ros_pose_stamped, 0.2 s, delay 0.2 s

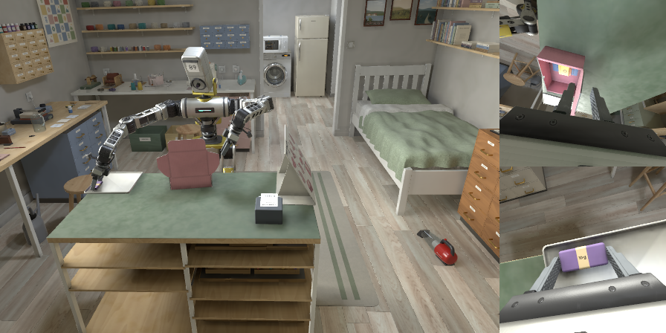R 531 -563 841, -2 -44 -90, -100 5 0, 84. L 566 133 1021, 2 -50 -87, 99 10 -3, 30. Base. Camera 2218 257 1704, -91 0 -42, 2 100 -3
right_pose: {position: {x: 0.5314, y: -0.5634, z: 0.8412}, orientation: {x: 0.673, y: -0.704, z: 0.155, w: 0.164}}
right_gripper: {position: 0.0843}
left_pose: {position: {x: 0.5659, y: 0.1331, z: 1.0207}, orientation: {x: 0.646, y: 0.719, z: -0.183, w: 0.181}}
left_gripper: {position: 0.0298}
base: {forward: 0.0000, left: 0.0000, turn_left: 0.000}

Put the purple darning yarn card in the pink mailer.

right_pose: {position: {x: 0.5302, y: -0.5404, z: 0.8764}, orientation: {x: 0.705, y: -0.672, z: 0.163, w: 0.156}}
right_gripper: {position: 0.0812}
left_pose: {position: {x: 0.5659, y: 0.1332, z: 1.0207}, orientation: {x: 0.646, y: 0.719, z: -0.183, w: 0.181}}
base: {forward: 0.0001, left: 0.0001, turn_left: 0.000}
